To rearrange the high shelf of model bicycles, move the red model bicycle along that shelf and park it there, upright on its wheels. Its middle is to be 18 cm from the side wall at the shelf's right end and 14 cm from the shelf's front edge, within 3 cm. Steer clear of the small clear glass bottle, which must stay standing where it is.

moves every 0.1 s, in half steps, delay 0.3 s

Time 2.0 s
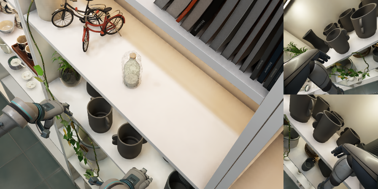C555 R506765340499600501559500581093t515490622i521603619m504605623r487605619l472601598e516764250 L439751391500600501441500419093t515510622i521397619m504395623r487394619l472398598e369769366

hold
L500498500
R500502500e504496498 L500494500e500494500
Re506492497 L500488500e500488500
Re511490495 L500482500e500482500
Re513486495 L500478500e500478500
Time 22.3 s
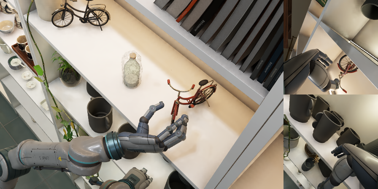C555 R506765341499600500559500581093t515490622i521603619m504605623r487605619l472601598e528744245 L522657343556469577420504560052t515486622i521419623m504419623r487418619l472417606e415726343

L485500472
L495500491
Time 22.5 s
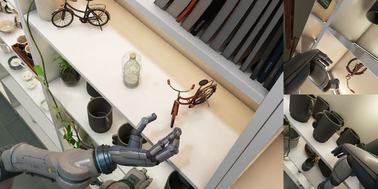C555 R506765340499600500559500581093t515490622i521603619m504605623r487605619l472601598e528744245 L518657335556469577420504560052t515486622i521419623m504419623r487418619l472417606e412725342

hold
hold
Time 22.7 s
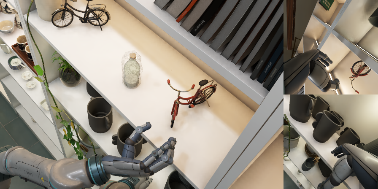C555 R506765340499600500559500581093t515490622i521603619m504605623r487605619l472601598e528745245 L516657332556469577420504560052t515486622i521419623m504419623r487418619l472417606e411724341

hold
hold
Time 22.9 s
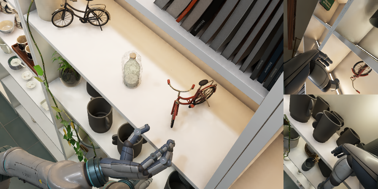C555 R506765340499600500559500581093t515490622i521603619m504605623r487605619l472601598e528744245 L515657331556469577420504560052t515486622i521419623m504419623r487418619l472417606e410724341

hold
hold
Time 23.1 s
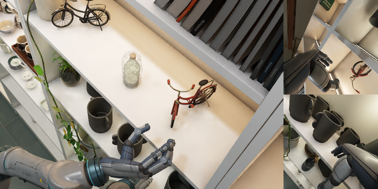C555 R506765341499600500559500581093t515490622i521603619m504605623r487605619l472601598e528744245 L515657332556469577420504560052t515486622i521419623m504419623r487418619l472417606e410724341

hold
hold
hold
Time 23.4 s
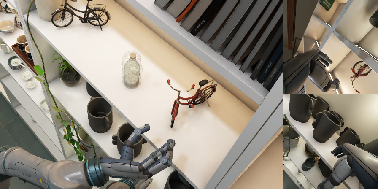C555 R506765340499600500559500581093t515490622i521603619m504605623r487605619l472601598e528744245 L515657332556469577420504560052t515486622i521419623m504419623r487418619l472417606e410724341

hold
hold
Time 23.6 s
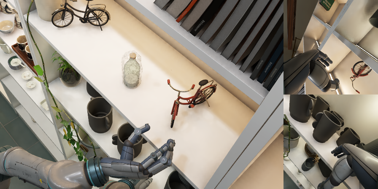C555 R506765341499600500559500581093t515490622i521603619m504605623r487605619l472601598e528744245 L515657332556469577420504560052t515486622i521419623m504419623r487418619l472417606e410724341

hold
hold
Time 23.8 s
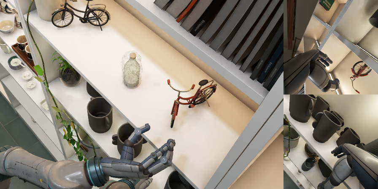C555 R506765341499600500559500581093t515490622i521603619m504605623r487605619l472601598e528744245 L515657332556469577420504560052t515486622i521419623m504419623r487418619l472417606e410724341

hold
hold
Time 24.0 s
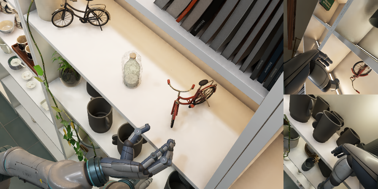C555 R506765341499600500559500581093t515490622i521603619m504605623r487605619l472601598e528744245 L515657332556469577420504560052t515486622i521419623m504419623r487418619l472417606e410724341

done
